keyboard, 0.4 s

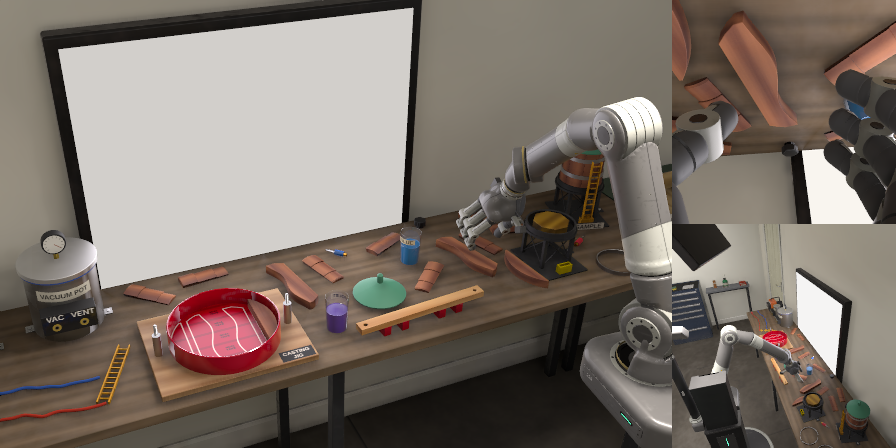R 396 1083 1772, -22 91 36, -94 -9 -34, 69, tips 0 -47 175, 30 45 178, 0 45 178, -30 45 178. Base. Camera 1226, 0 51 86, 100 -1 0

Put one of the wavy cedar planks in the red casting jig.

B -84 -3 4.9
